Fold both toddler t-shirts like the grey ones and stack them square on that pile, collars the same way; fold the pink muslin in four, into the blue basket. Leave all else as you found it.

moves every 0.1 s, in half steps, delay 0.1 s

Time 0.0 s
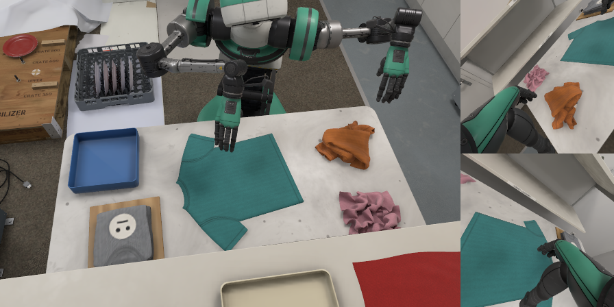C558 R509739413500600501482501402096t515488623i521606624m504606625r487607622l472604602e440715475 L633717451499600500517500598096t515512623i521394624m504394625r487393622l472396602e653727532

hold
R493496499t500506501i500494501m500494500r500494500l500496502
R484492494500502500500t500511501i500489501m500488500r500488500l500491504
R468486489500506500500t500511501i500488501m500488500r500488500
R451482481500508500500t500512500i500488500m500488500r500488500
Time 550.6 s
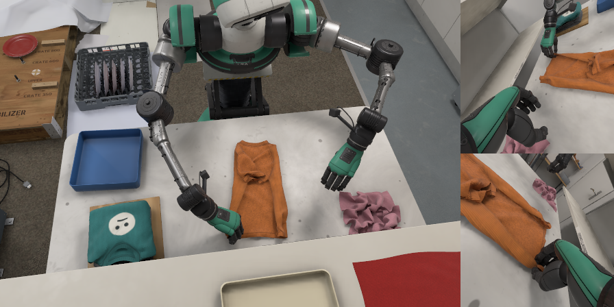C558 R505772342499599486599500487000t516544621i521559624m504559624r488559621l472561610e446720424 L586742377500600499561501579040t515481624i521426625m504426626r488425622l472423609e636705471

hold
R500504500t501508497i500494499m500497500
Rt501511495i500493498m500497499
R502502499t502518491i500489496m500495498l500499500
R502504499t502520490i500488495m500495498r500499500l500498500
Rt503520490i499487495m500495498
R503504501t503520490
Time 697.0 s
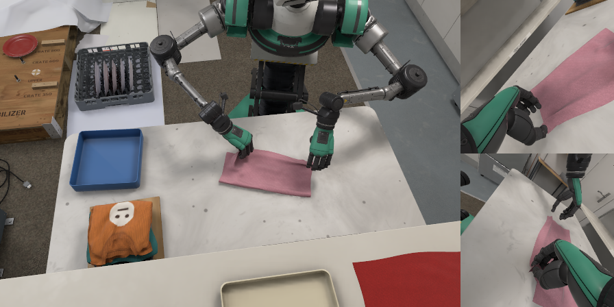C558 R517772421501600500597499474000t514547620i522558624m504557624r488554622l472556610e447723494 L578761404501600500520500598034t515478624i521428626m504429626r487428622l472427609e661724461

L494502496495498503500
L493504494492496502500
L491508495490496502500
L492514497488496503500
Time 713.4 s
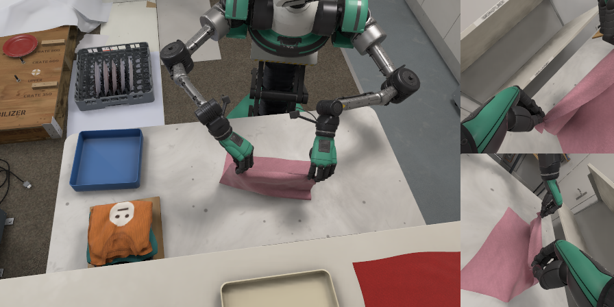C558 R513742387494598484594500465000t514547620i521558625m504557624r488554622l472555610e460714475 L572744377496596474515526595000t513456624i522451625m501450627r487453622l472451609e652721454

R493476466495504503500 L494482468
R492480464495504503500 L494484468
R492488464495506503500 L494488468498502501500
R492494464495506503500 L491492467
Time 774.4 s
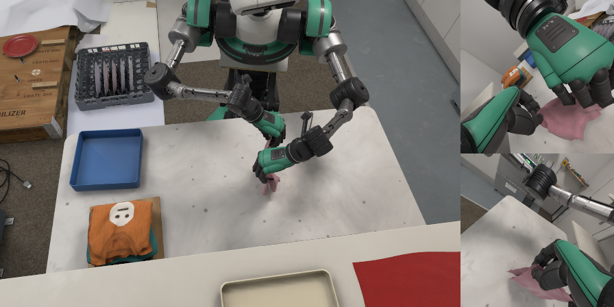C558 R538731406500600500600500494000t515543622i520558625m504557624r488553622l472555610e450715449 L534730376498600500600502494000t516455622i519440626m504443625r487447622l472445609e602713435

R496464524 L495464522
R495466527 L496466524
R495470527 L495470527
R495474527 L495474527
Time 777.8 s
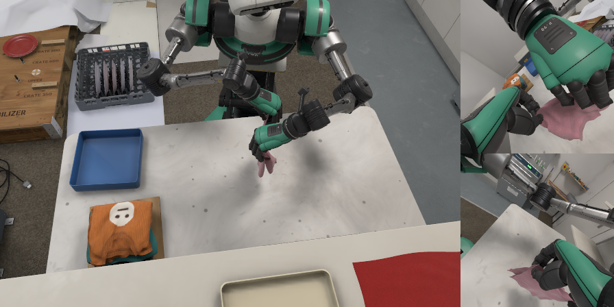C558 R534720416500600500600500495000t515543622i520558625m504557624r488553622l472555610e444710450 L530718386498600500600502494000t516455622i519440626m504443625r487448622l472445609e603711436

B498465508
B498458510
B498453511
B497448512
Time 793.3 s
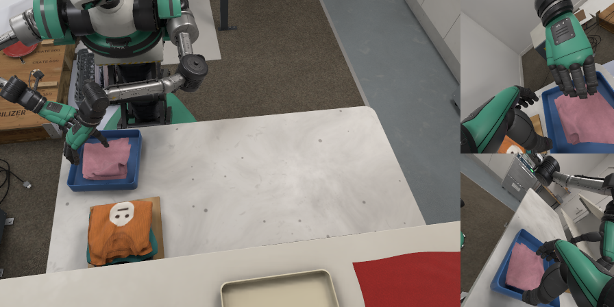C558 R377744420513599490598486490078t515500624i521593625m504594626r488594622l472595607e281718478 L399730393514599494591489540080t515501624i521406625m504405626r487406622l473408608e473708455

R512504492506534504500 L576474511502470510500
R517502490506534504500 L579474513502470510500
R522504490506534504500 L583476516502468508500
R523506489506534504500 L586478517502468508500
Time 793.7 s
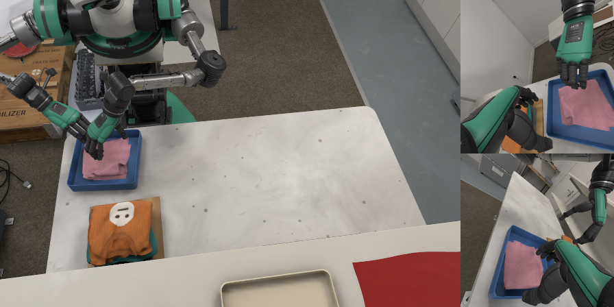C558 R380745418508599492593490466078t515500624i521593625m504594626r488594622l472595607e283719475 L416724395508600498580495560080t515501624i521406625m504405626r487406622l473408608e488708461

R524506486506534504500 L581484517503468507500e565500544
R526506485506536504500 L574488516503468505500
R529506486504536503500 L562490515502472504500
R529506486503534501500 L555494514502476504500
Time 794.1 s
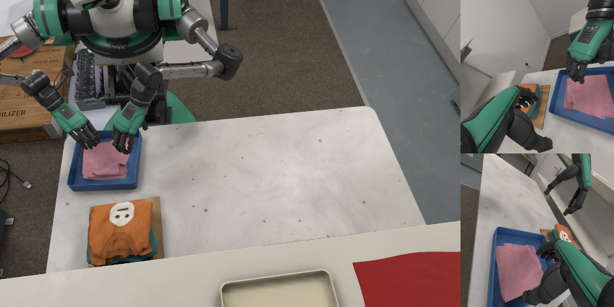C558 R386745415503600496582496442078t515500624i521593625m504594626r488594622l472595607e289721468 L434720399502600500563499577080t515501624i521406625m504405626r487406622l473408608e502708470

R531508485503532501500 L551496514501478502500
R535512486502532499500 L549496514500480500500
R540514486500532500500 L544498514499480498500
R540514486500532500500e565508451 L542498513499480498500
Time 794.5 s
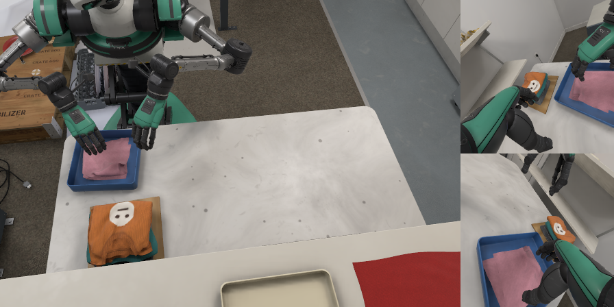C558 R394747412501600498565498424078t515500624i521593625m504594626r488594622l472595607e298724460 L446719402500600500549500587080t515501624i521406625m504405626r487406622l473408608e509709477

R538516486502532499500 L537498513502480499500
R534518488503532501500 L533498513502480499500
R531518490501532502500 L529498510500480500500
R527520492500530500500 L527500510500482500500
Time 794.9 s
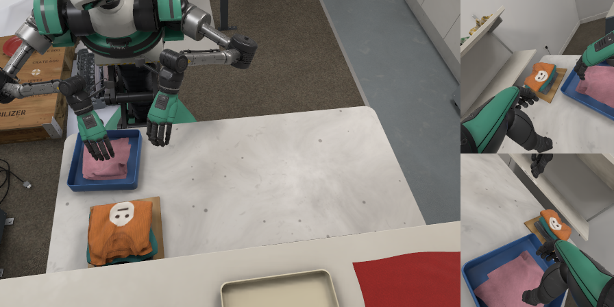C558 R403750409500600500544500410078t515500624i521593625m504594626r488594622l472595607e309726452 L454719404500600500535500594080t515501624i521406625m504405626r487406622l473408608e513708482

R523520492500524500500 L522500509499486498500
R519522493500518500500 L520500508499488498500
R515524495499516498500 L515500508502490499500e514494520
R512526497499516498500 L515500508502490499500
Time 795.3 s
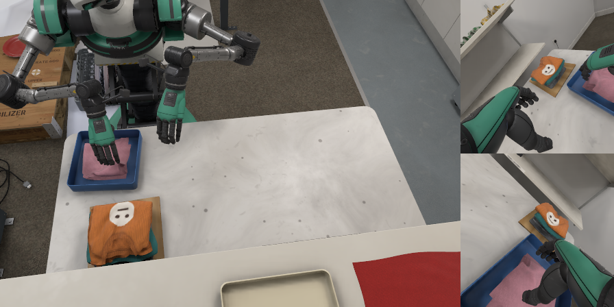C558 R408755407500600500527500404078t515500624i521593625m504594626r488594622l472595607e318728449 L460718406500600500524500597080t515501624i521406625m504405626r487406622l473408608e516708486

R511524499500516500500 L512500506500492500500
R509524500500514500500 L509500505500494500500
R504518500500510500500 L504502505500494500500
R500512500500506500500
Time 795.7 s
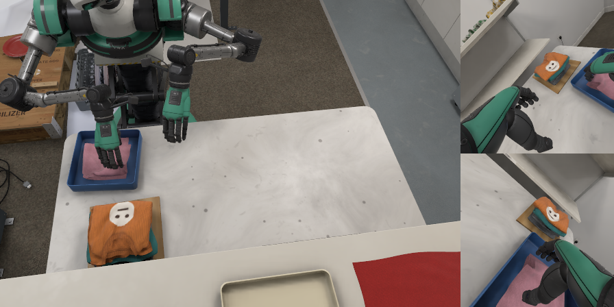C558 R411760406500600500515500401078t515500624i521593625m504594626r488594622l472595607e323731448 L464718407500600501518499598080t515501624i521406625m504405626r487406622l473408608e517707488

R498506501
hold
L498500501
hold
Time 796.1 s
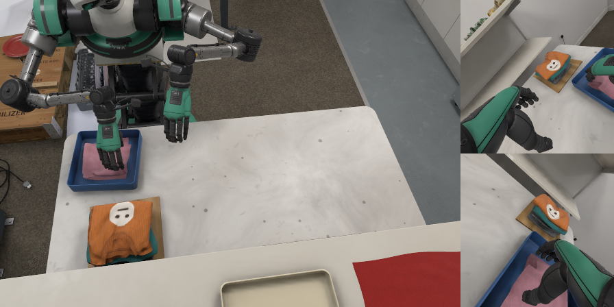C558 R412761406500600500512500401078t515500624i521593625m504594626r488594622l472595607e324732448 L464719407500600500516500599080t515501624i521406625m504405626r487406622l473408608e518707489

hold
hold
hold
R498500501
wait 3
R496504502
R496506502
R496512502
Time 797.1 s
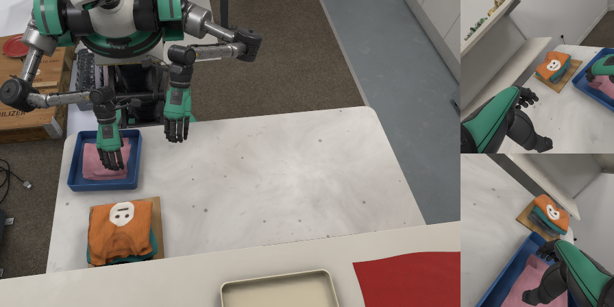C558 R412761406500600500512500401078t515500624i521593625m504594626r488594622l472595607e324732448 L464719407500600500516500599080t515501624i521406625m504405626r487406622l473408608e517707489

R495516503
R495520503
R495520503
R494520501
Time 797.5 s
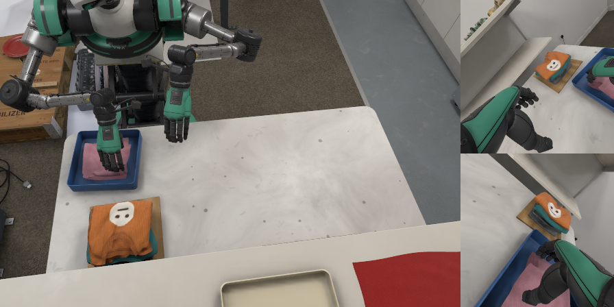C558 R411764406500600500512500401078t515500624i521593625m504594626r488594622l472595607e323733449 L464719407500600500516500599080t515501624i521406625m504405626r487406622l473408608e517707489

R496518500497500499500e510500498
R496512502
R497508504 L497500504
hold
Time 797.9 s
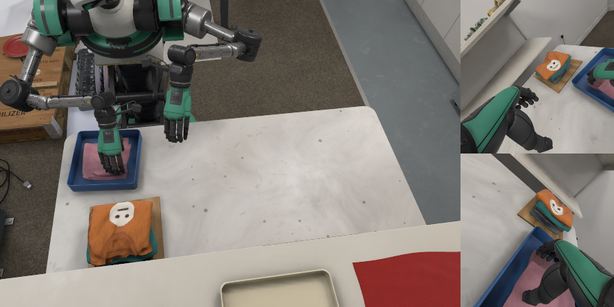C558 R411768406500600499512499401078t515500624i521593625m504594626r488594622l472595607e322733449 L464718407500600500516500599080t515501624i521406625m504405626r487406622l473408608e517707489

hold
hold
R496502502
R496506502
R498510501
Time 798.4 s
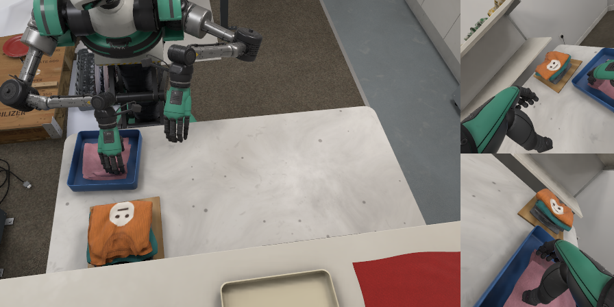C558 R411768406500600499512499401078t515500624i521593625m504594626r488594622l472595607e322734450 L464718407500600500516500599080t515501624i521406625m504405626r487406622l473408608e518707489

R498510501
R498508501
R498506501
R496506502
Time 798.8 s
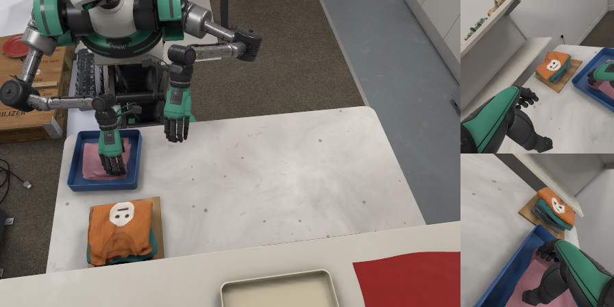C558 R411770406500600499512499401078t515500624i521593625m504594626r488594622l472595607e322734450 L464718407500600500516500599080t515501624i521406625m504405626r487406622l473408608e518707489

hold
R499506503
R498506501
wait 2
R496504502m500499500
hold
Rt501501501
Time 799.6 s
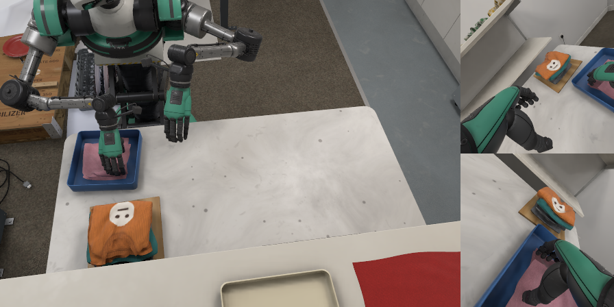C558 R411771406500600499512499401079t515500624i521593625m504593625r488594622l472595607e322735450 L464718407500600500516500599080t515501624i521406625m504405626r487406622l473408608e518707489

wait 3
Rt500501500
Rt500502500i500498500m500499500r500495500l500496502
R498504501503500501500t500507501i500495501m500498500r500494500l500495502
Rr500494500
Rt500505500i500497500m500498500l500497501
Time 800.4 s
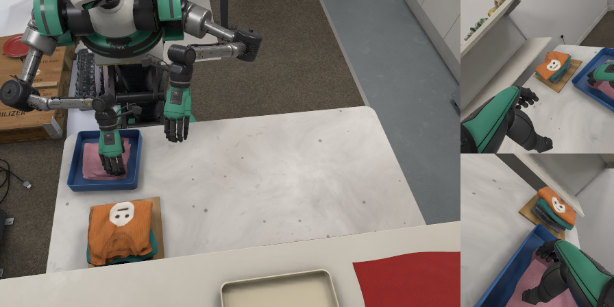C558 R411770406500600500512501401076t515501625i521591625m504593625r488590622l472592608e322735450 L464718407500600500516500599080t515501624i521406625m504405626r487406622l473408608e518707489

R497506504t500501500i500499500r500499500l500499500
R496506506t500497499i500503499m500502500r500504500l500503499
R497506508t500491499i500508500m500506500r500510500l500509497
R497506508t500490499i500509500m500508500r500512500l500509496
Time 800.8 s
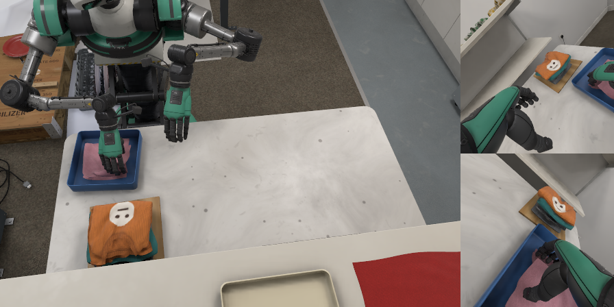C558 R411770406500600501512501401071t515505625i521590626m504592625r488588622l472590609e322735450 L464718407500600500516500599080t515501624i521406625m504405626r487406622l473408608e518707489

R497504508m500505500r500507500
R497504508t500491499i500508499m500508500r500506500l500506497
R497504508t500492499i500507499m500507500r500504500
R496504506t500491498i500508498m500509500r500506500l499506497
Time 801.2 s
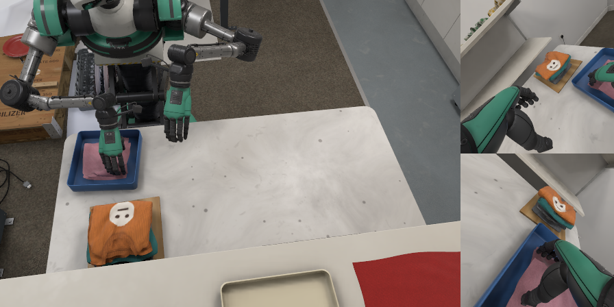C558 R411770407500600500512500401090t515494624i521599626m504599625r488599622l473596606e322735450 L464718407500600500516500599080t515501624i521406625m504405626r487406622l473408608e518707489

R495504504m500507500l499505498
Rt500499500i499500500
Rt500504502i500498501m500498501r500496500l500499500
Rt500510503i500495502m500494501r500495500
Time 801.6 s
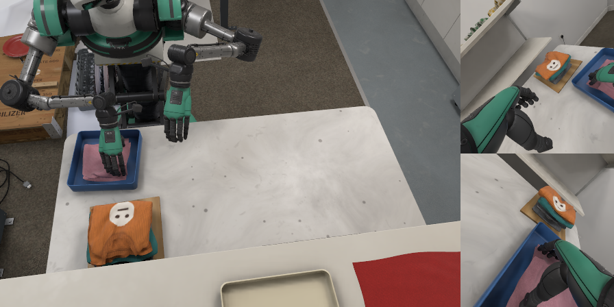C558 R411771408500600500512500401096t515486622i521607624m504608625r487605622l472602603e322735450 L464718407500600500516500599080t515501624i521406625m504405626r487406622l473408608e518707489

Rt500514503i500493502m500493500
Rt500513503i500493502m500492500r500496500l500498502
Rt500507502i500497501
Rt500502501r500496500l500497502
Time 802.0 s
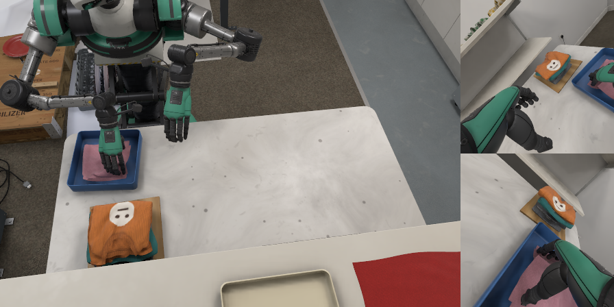C558 R411770408500600500512501401088t515497625i521598627m504601625r488600622l472599605e322735450 L464718407500600500516500599080t515501624i521406625m504405626r487406622l473408608e518707489

Rt500499500i500502499
Rt500497499i500502499
R498502501i500503499
R497500504t500497499m500501500
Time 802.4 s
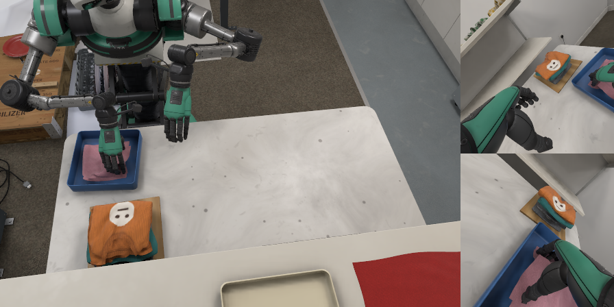C558 R411770408500600501512501401086t515498626i521597627m504599625r488596622l472597606e322735450 L464718407500600500516500599080t515501624i521406625m504405626r487406622l473408608e518707489

R497498504t500497499
R496492502
R498484501
R498476501t500496499i500506498m500504500r500508500l500506497
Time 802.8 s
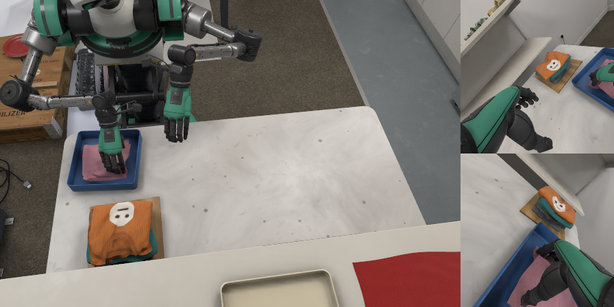C558 R410769408500600501512501401090t515494625i521598627m504600625r488596622l472596606e322735450 L464718407500600500516500599080t515501624i521406625m504405626r487406622l473408608e518707489

R499472503t500496499m500505500l500507497
R497472504r500508500
R496472502
R492474502
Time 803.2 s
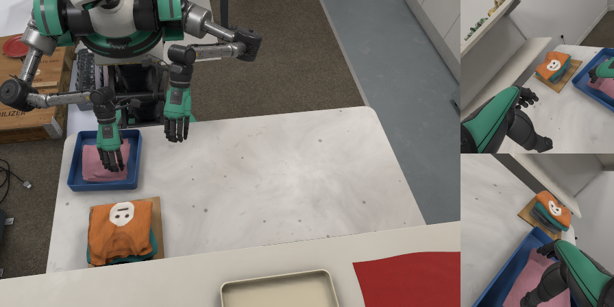C558 R410764408500600501512501401096t515490624i521600626m504604625r487604622l473601604e322733449 L464718407500600500516500599080t515501624i521406625m504405626r487406622l473408608e518707489

R489474501500498500500
R487474500l499502499
R482476500500498500500
R479476501
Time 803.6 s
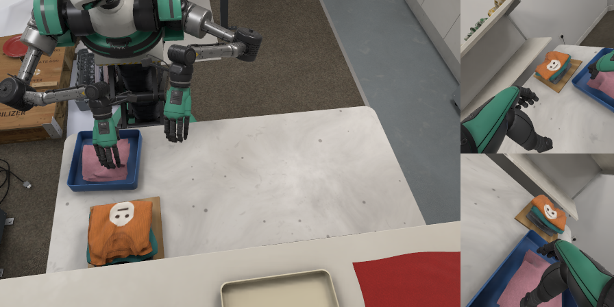C558 R409757408500600501513501401096t515490623i521600626m504605625r487605622l473602604e322731448 L464718407500600500516500599080t515501624i521406625m504405626r487406622l473408608e518707489

R476476500499498498500
R478478500
R478482500500498500500e497484495
R480486500
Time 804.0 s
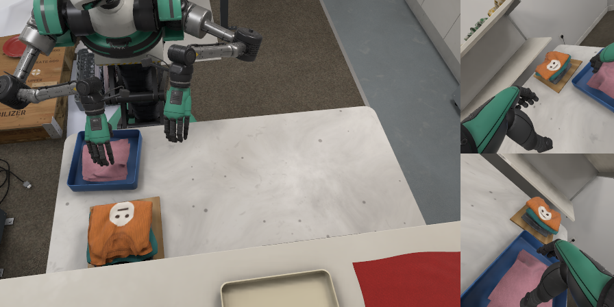C558 R405752408500600500514500401096t515490623i521600626m504605625r487605622l472603603e318729449 L464718407500600500516500599080t515501624i521406625m504405626r487406622l473408608e518707489

R485492501
R489496501
hold
hold
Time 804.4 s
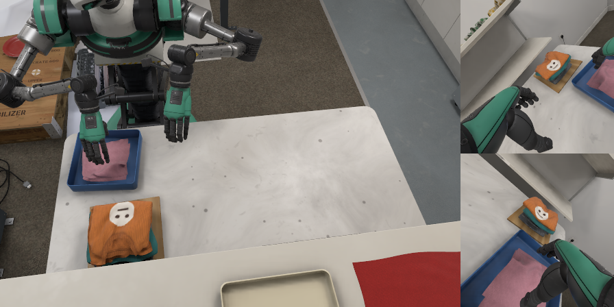C558 R402750407500600501515501401096t515490623i521600626m504605625r487605622l472603603e315727449 L464718407500600500516500599080t515501624i521406625m504405626r487406622l473408608e518707489

R499500503t500501500i500502499m500499500r500498500l500499501
R495494504t501498499i500505498m500502500r500501500l500501499
R489486505500498500500
R482474509500496500500
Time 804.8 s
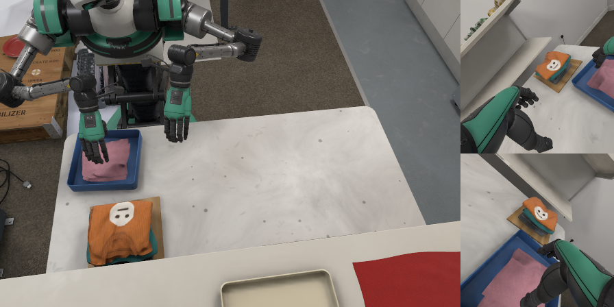C558 R401749408500600501515501401096t515490623i520600626m504605625r487605622l472603603e315727449 L464718407500600500516500599080t515501624i521406625m504405626r487406622l473408608e518707489

R477462511500494500500t500499500l501500500 L496500502
R473454513500494500500l501499501
R469450515500494500500
R469448515500494500500l499501500
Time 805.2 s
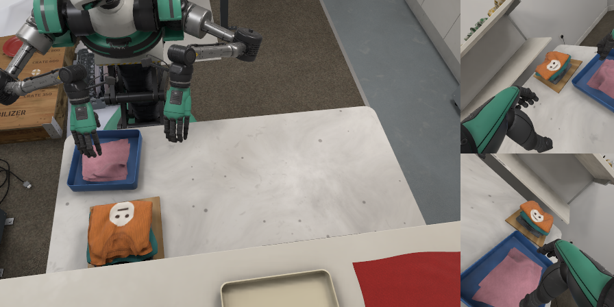C558 R397740409500600500519500402096t515488623i520601626m504606625r487606622l473604602e312724450 L464718407500600500516500599080t515501624i521406625m504405626r487406622l473408608e518707489

R467446515500494500500
R467446515500494500500
R469448515500494500500e496472495
R471454514502494499500
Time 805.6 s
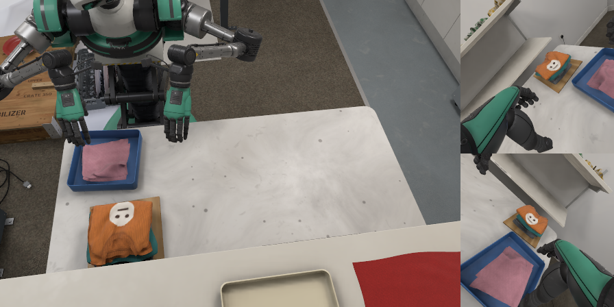C558 R390728412500600500524500403096t515488623i520601626m504606625r487606622l472604603e308720451 L464718407500600500516500599080t515501624i521406625m504405626r487406622l473408608e518707489

R474458510500494500500
R480470509500496500500e504480494
R486482507e504478494
R491492504
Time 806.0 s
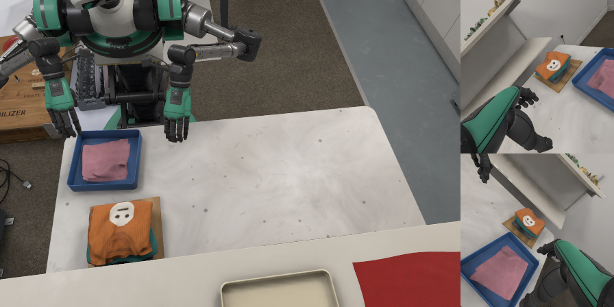C558 R386719414500600500527500404096t515488623i520601626m504606625r487606622l472604603e304715452 L464718407500600500516500599080t515501624i521406625m504405626r487406622l473408608e518707489

hold
hold
hold
hold
